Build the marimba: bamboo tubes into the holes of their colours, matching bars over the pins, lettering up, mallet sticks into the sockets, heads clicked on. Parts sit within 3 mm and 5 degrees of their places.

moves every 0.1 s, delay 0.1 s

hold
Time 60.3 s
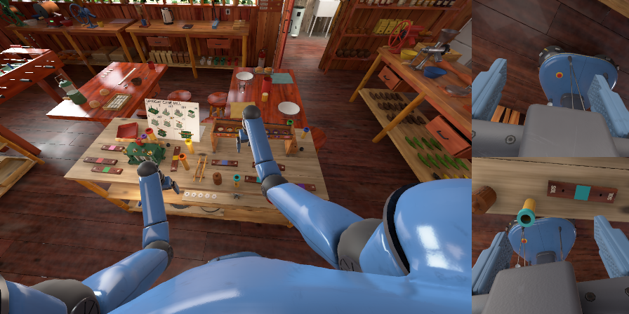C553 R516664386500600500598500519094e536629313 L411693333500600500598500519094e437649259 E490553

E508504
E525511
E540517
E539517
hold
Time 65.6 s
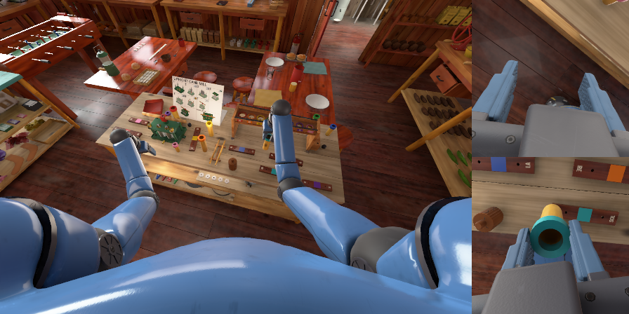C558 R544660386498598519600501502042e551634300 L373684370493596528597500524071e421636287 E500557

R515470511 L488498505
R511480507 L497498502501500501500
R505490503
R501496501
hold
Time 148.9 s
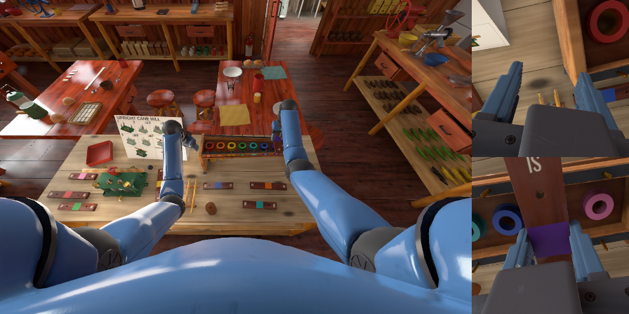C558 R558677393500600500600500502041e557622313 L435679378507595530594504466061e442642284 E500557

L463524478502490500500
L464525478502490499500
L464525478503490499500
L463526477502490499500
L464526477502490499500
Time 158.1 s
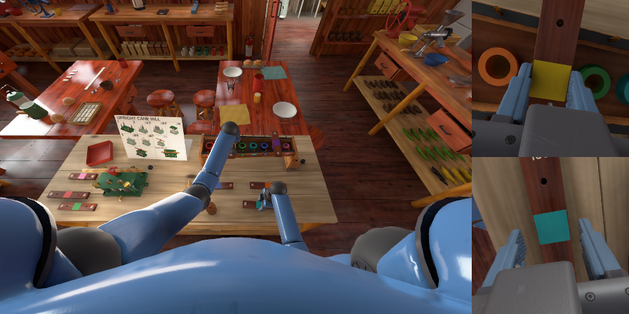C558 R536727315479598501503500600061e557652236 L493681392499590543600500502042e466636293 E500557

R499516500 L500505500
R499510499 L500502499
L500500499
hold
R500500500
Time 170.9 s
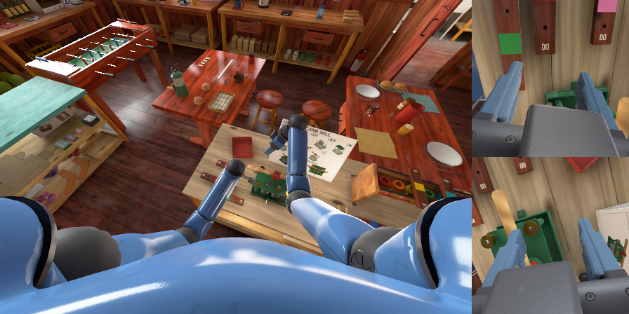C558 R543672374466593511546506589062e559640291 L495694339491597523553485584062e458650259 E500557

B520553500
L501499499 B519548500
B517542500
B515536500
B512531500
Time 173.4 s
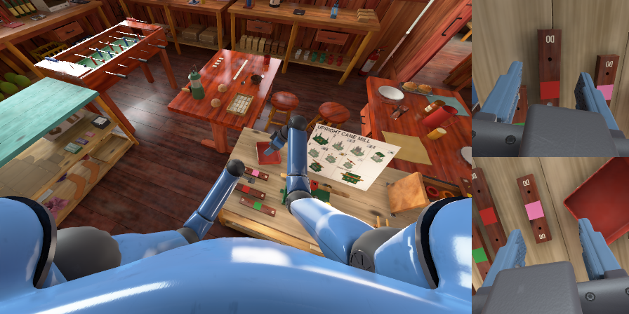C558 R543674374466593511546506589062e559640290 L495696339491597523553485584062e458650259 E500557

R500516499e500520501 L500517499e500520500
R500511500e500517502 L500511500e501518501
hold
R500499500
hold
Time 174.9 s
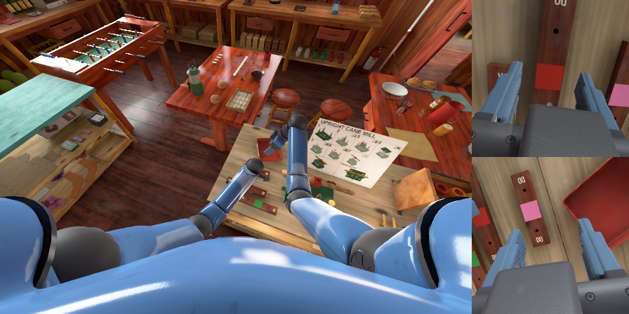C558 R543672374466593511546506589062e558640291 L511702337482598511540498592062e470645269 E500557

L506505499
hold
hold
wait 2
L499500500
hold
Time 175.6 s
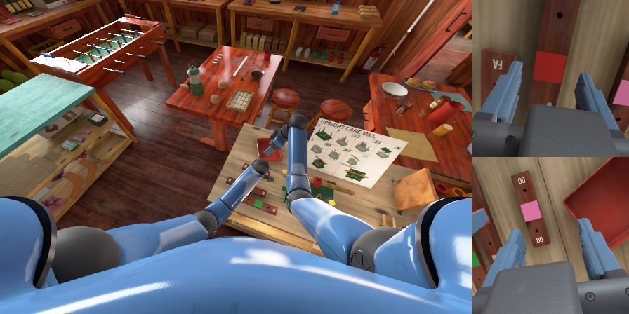C558 R543672374466593511546506589062e559640291 L515704336481598508537499593062e473644272 E500557

L499500500
hold
hold
hold
L501509500499500500500
L501518500499500500493
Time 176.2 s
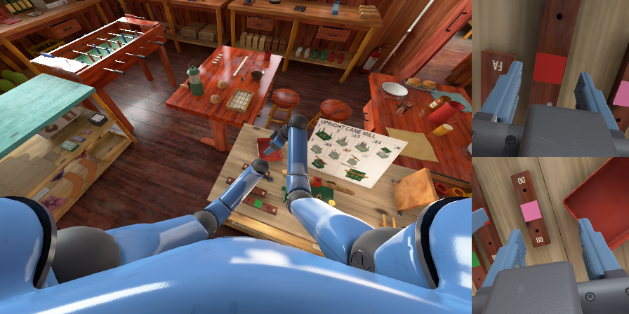C558 R543672374466593511546506589062e559640291 L515705336481598508537500593062e473644272 E500557

L500521500
L500520500500500499492
L500515500
L500510500
L499505500
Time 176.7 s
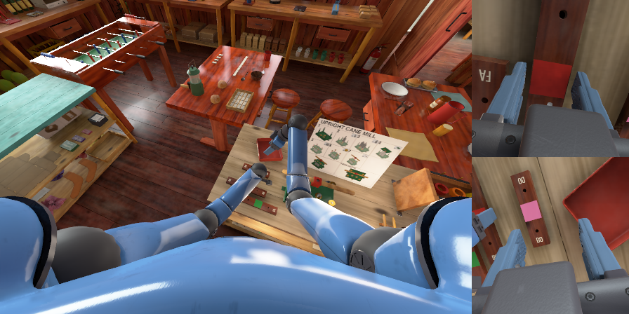C558 R543672374466593511546506589062e559640291 L515715336481598507537500593054e474643273 E500557

hold
hold
L500499500500500500460
L500500499500500500460
L500500500500500500460
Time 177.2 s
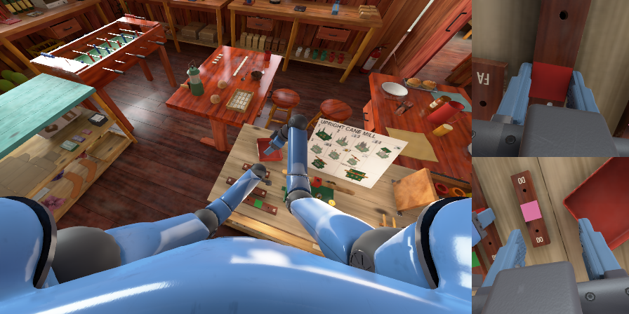C558 R543672374466593511546506589062e559640291 L514716336481598507537500593042e474643273 E500557

L500500500500500500490
L500498500500500500490
L500489500500500500490
L500478501501501500500
L497467505501506500500
L493460509502511499500
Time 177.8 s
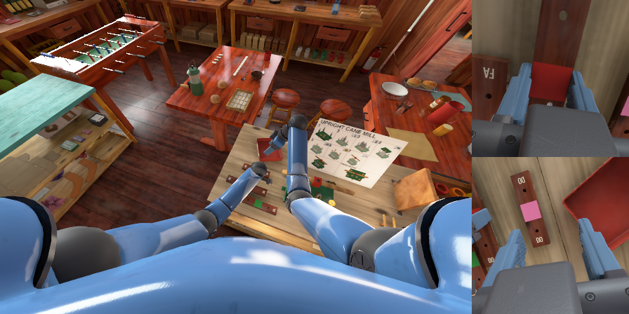C558 R543672374466593511546506589062e559640290 L514709337482598508538500592042e473644272 E500557

L490460513502515498500
L489465515502517498500
L489469516503518497500
R499501500 L490471515503518497500
R495507499500499499500 L490471515503517498500
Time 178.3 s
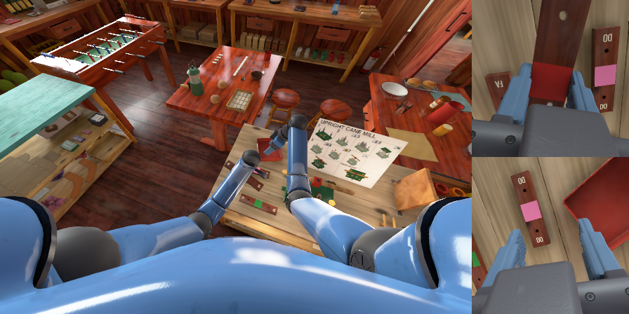C558 R543672374466593511546506589062e559640291 L509690344491598517564493576042e468645271 E500557

R489515498500499498500 L491471516503517498500
R481525497500498496500 L491471517502518498500
R475533496500497495500 L491471517502518498500
R473537495500496494500 L492471517502518498500
R472538495500496494500 L492471517502518497500
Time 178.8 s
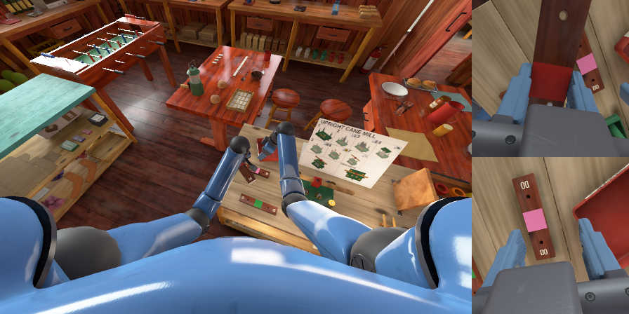C558 R534685372471595510543504590062e555641288 L504674353502597523586487550042e466645274 E500557

R473537493500496494500 L492470517502517498500
R476535490500497494500 L492470518502517498500
R482527489500497496500 L490470519502518498500
R489518491500498498500 L487471520502517499500
R494509495500499499500 L486476517502513500500
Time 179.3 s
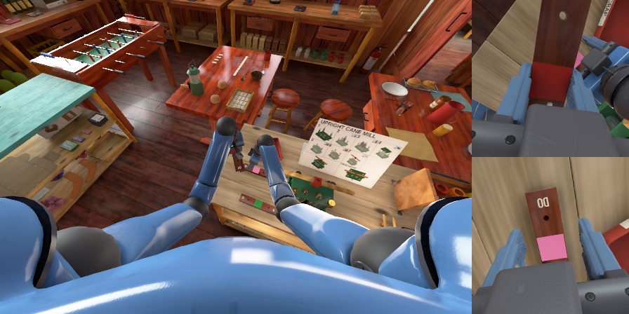C558 R522703368480598508537500593062e548643285 L498658363514596524597482517042e465641283 E500557

L487484513501508500500
L493492507501504500500
L498497502
hold
hold
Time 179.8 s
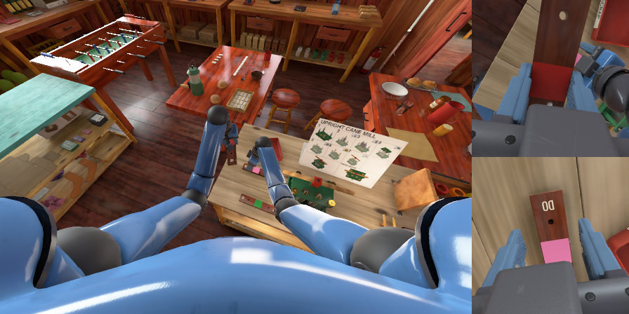C558 R521705367481598508536500593062e548643284 L494652368517596524598481506042e463638289 E500557

L500499499
hold
R499500500
hold
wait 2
R501508500
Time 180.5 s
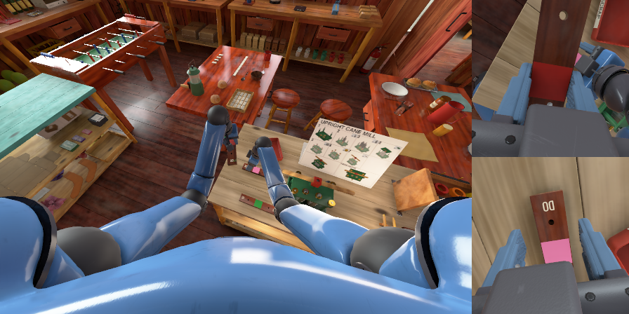C558 R521705367481598507536500593062e548643284 L494652368517596524598481506042e463638289 E500557

R501517499500500500494
R500521499
R500520500500500500492
R500515501
R500510501
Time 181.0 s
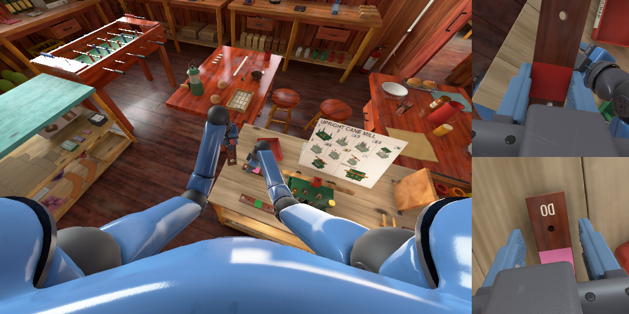C558 R521713367481598507536500593057e548642285 L494652368516596524598481506042e463638289 E500557

hold
R500501499
hold
R500500499501500500460
R499500499501500500460
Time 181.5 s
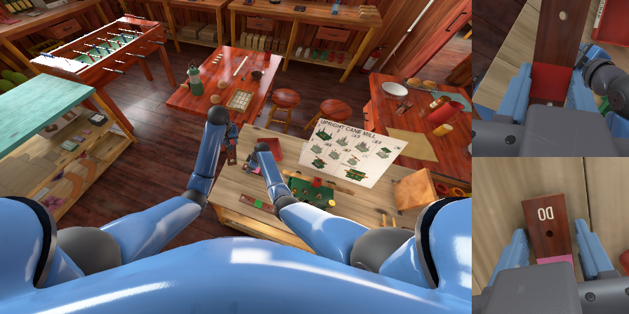C558 R521716367481598507536500593054e548642286 L494652368517596524598481506042e463638289 E500557

R499500500500500500460
R500499500
hold
R500500499500500500460
R500498500500500500490
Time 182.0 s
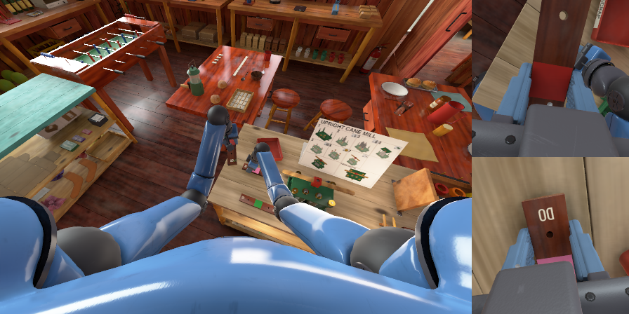C558 R521716367481598508536500593041e548642286 L494652368517596524598481506042e463638289 E500557

R500490500500500500490
R500480500500501500490
R501468500500505500500
R502459501500510500500
R505459506499513500500
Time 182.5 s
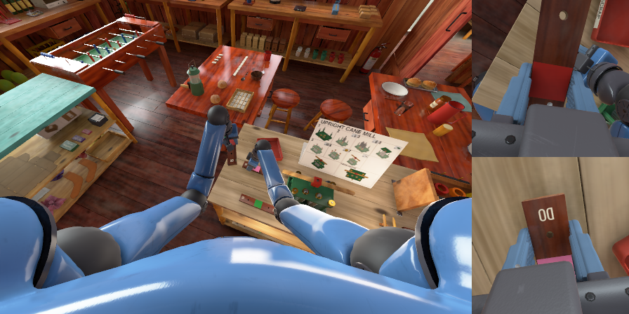C558 R521708367481598509539500592041e548643284 L494652368517596524598481506042e463638289 E500557

R508463512499516500500
R511466517500517500500
R512468519500517500500
R512470519500517500500
R512470518500517500500
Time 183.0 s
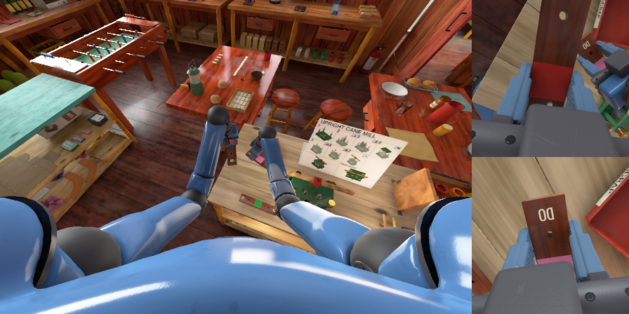C558 R526688374484598513565500576041e548641288 L494652368517596524598481506042e463638289 E500557

R513471518500517500500
R513470519500517499500
R513471519500517499500
R513471519500517500500
R513471519500517500500
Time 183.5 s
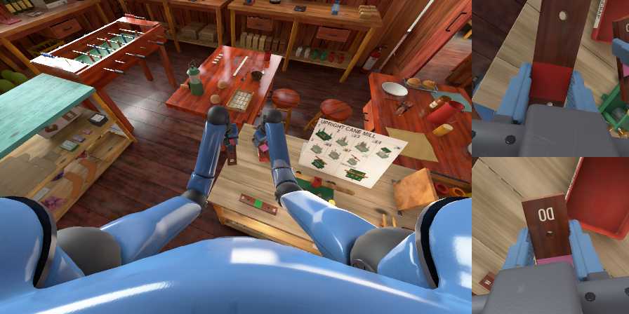C558 R532672385490598518586500551041e549635298 L494652368517596524598481506042e463638289 E500557

R513471519500517500500
R513471518500517500500
R512473517500516499500
R509478513499512499500
R507485509500508500500
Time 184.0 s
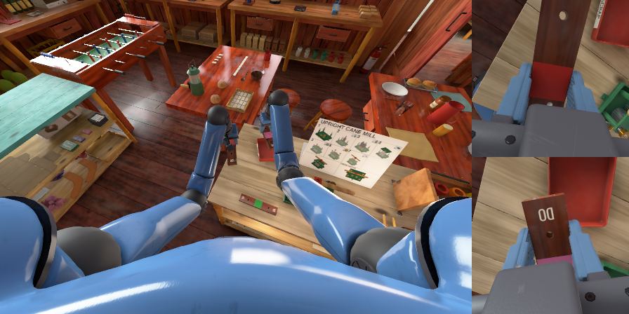C558 R539656395496598520598500521041e549626308 L494652368516596524598481506042e463638289 E500557

R504492505500504500500
hold
hold
hold
hold
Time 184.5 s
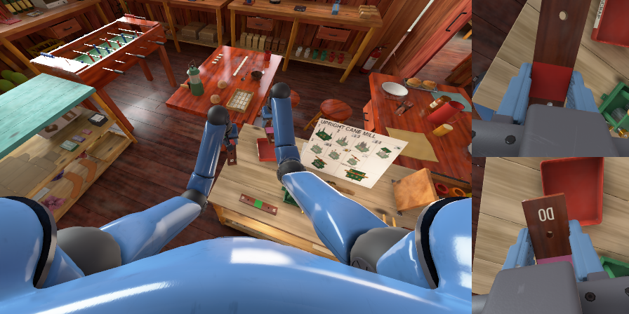C558 R541652398498598520599500514041e549623312 L494652368516596524598481506042e463638289 E500557

R500499499
B499496497
B498489493
B497480487
R504499499500501501500 B495473482
B493466477
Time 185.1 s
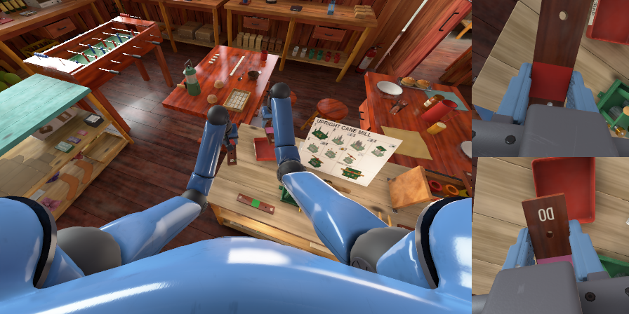C558 R542652398498598520599499514041e552623311 L495652368517596524598481506042e465638289 E500557

B492460473
R502499498 B491455470
B490451467
B490448465
B489447464
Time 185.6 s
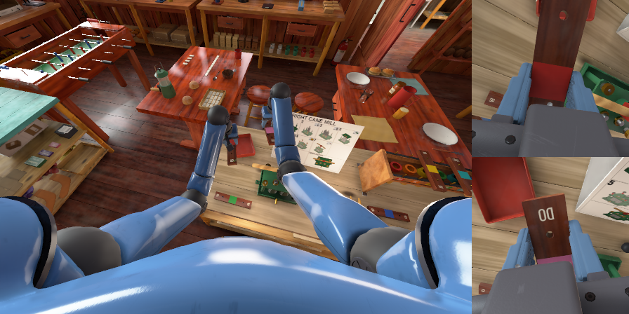C558 R541652398498598520599500513041e550623311 L494652368517596524598481506042e463638289 E500557

B489446463
B489446464
B490449466
B490452467
B491456470
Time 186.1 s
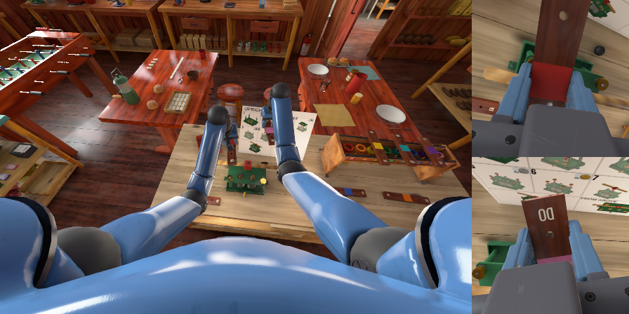C558 R541653398497598520599500513041e548623311 L494652368516596524598482506042e462638289 E500557

B492461474
B494468478
B495475482
B497482488
L496499500500501499500 B498490494
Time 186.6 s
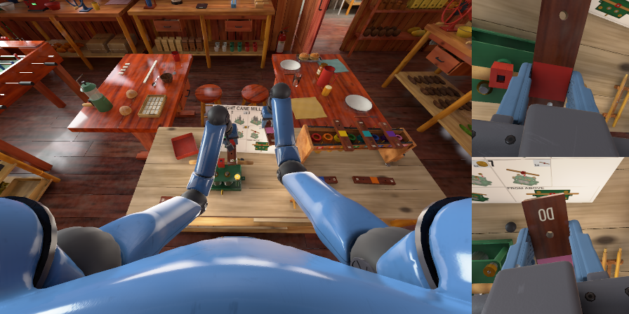C558 R541652398497598520599500513041e548623312 L494652368516596524598482506042e462638289 E500557

B500496498
L497500500 B500496500
B500492500
B500486500
B501480500
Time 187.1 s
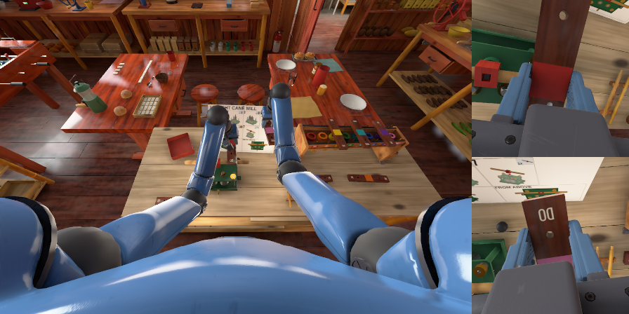C558 R542652398498598520599499513041e551623311 L495652368518596524598481506042e465638289 E500557

B501475500
B501471500
B500467501
B500463501
B501459500
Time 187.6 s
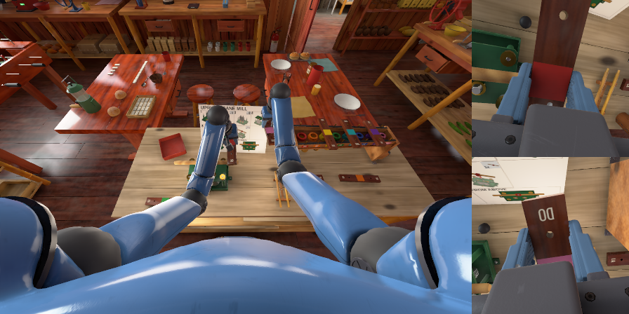C558 R541652398497598520599500513041e549623311 L494652368517596524598481506042e463638289 E500557

B501454500
B501451500
B501448500
B501445500
B501442501
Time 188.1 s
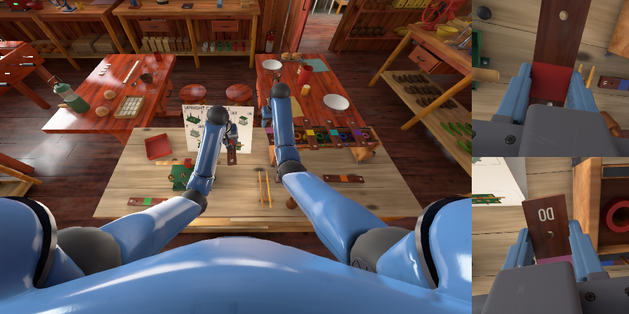C558 R541652398498598520599500513041e549623312 L494652368517596524598481506042e463638289 E500557

B501440501
B501439501
B501438500
B502436500
B502435500
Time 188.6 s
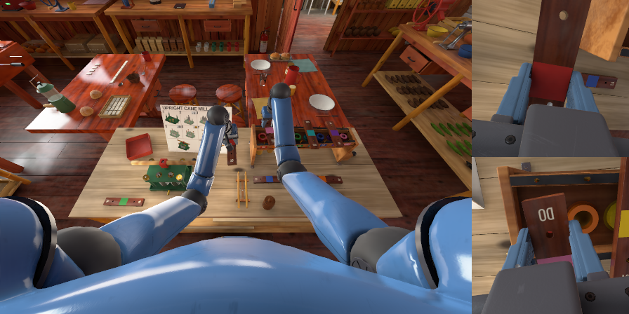C558 R541652398498598520599500513041e550623312 L494652368517596524598481506042e463638289 E500557

L500499500 B501435501
B501436501
B501436500
B501437500
B501439501
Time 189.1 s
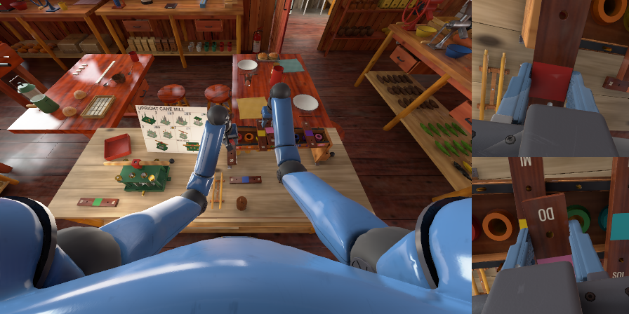C558 R541652398497598520599500513041e549623312 L494652368517596524598481506042e463638289 E500557

B502441501
B501442500
B501445500
B501448500
B501451500
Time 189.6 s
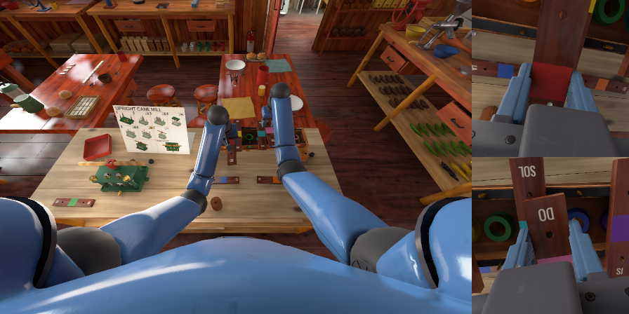C558 R541652398497598520599500513041e549623311 L494652368517596524598481506042e463638289 E500557

B501454501
B501459501
B501463500
B500467500
B500471500
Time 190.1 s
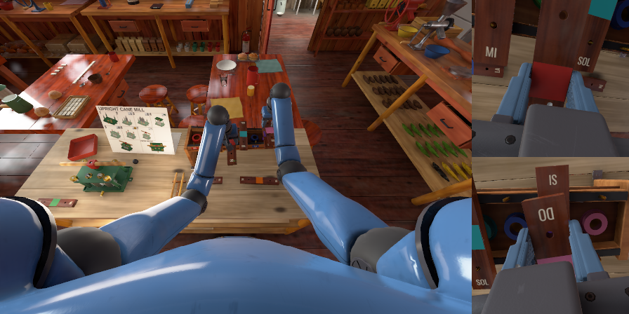C558 R541652398497598520599500513041e549623311 L494652368517596524598481506042e462638289 E500557

B501476500
B501481500
B500486500
B500491500
B500496500
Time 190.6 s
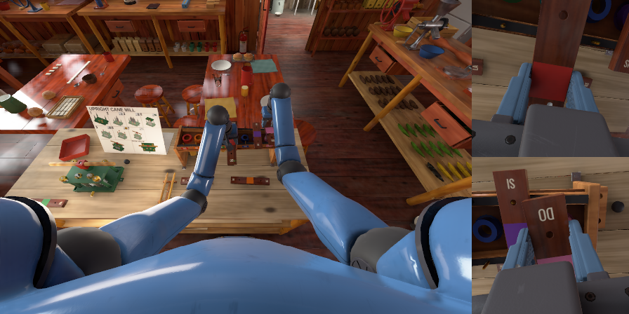C558 R541652398497598520599500513041e549623311 L494652368517596524598481506042e462638289 E500557

hold
hold
hold
hold
hold
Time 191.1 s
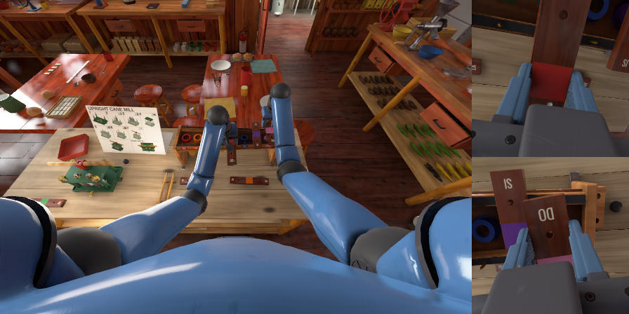C558 R541652398498598520599500513041e550623312 L494652368517596524598481506042e463638289 E500557

R504505505500503500500 L492499504500500501500
R506511511500506500500 L480499508
R506514514501508500500 L468499514501500502500
R506512513501507500500 L459499518501501503500
R504507508500504500500 L454498519501501504500
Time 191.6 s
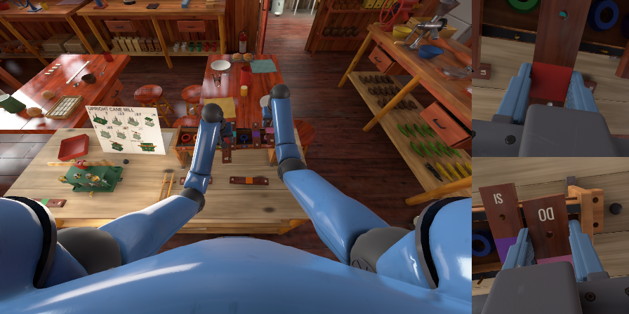C558 R543657402499598520600500505041e550621313 L486652371515596524598483505042e460638291 E500557

L453497519500501504500
L453496518500501505500
L452496517500500505500
L452496517500500505500
L452496517499501504500
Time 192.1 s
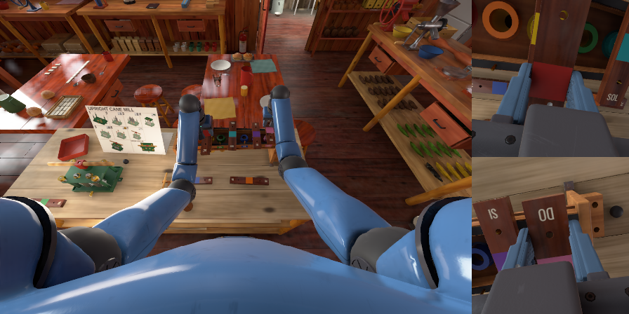C558 R544659404500598520600500502041e550620314 L460651382508597524599490503042e451634298 E500557

L452497517499501504500
L453500516499500505500
L458506513499500504500
L466512510499501503500
L480516506
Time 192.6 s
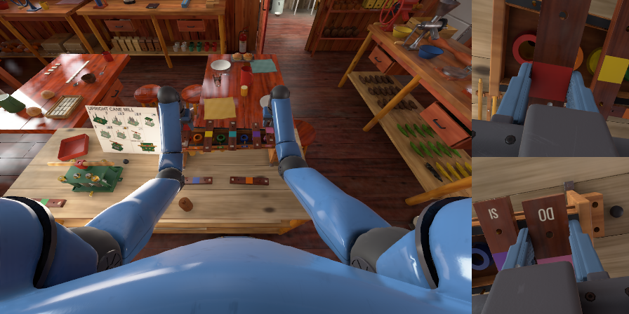C558 R544659404500598520600500502041e550620314 L435652390501598521600498502042e441627305 E500557

R500499499 L493517502
L499512500500500501500
hold
hold
hold
